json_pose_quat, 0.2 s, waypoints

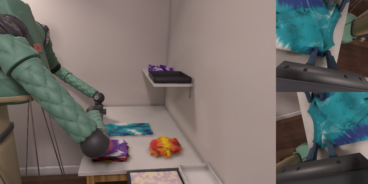R 396 229 799, 4 38 -93, 100 -9 1, 29. L 420 382 799, -3 -37 -93, -100 9 -1, 29. Base. Camera 442 -1068 1472, 19 94 -27, 98 -19 2
{"right": {"position": [0.396, 0.229, 0.799], "rotation": [0.127, -0.723, -0.663, -0.145], "gripper": 0.029}, "left": {"position": [0.420, 0.382, 0.799], "rotation": [0.139, 0.661, -0.726, 0.130], "gripper": 0.029}, "base": [0.000, 0.000, 0.000]}

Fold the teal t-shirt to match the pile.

{"right": {"position": [0.397, 0.228, 0.796], "rotation": [0.127, -0.724, -0.663, -0.144], "gripper": 0.019}, "left": {"position": [0.422, 0.383, 0.798], "rotation": [0.140, 0.661, -0.726, 0.130], "gripper": 0.019}}
